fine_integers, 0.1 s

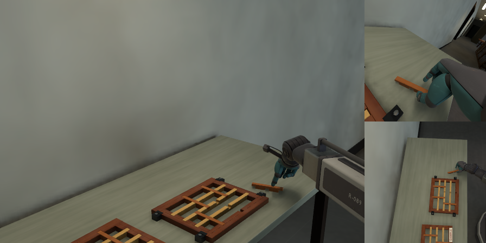R 632 -367 47, 32 6 -95, 35 -94 5, 13, tips 15 25 122, 15 70 123, 6 36 87, -9 31 79, -18 32 70. Base. Camera -45 826 687, 66 -69 -30, -72 -69 0
63226,-36671,4750,-30433,-5631,-5139,1307,1521,2467,12213,1520,6971,12280,590,3576,8673,-891,3124,7876,-1783,3198,7005,0,0,0

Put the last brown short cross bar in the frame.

63219,-36592,4273,-30469,-5653,-5262,1306,1535,2503,12241,1510,6964,12279,581,3585,8691,-895,3101,7798,-1765,3229,7092,17,6,1
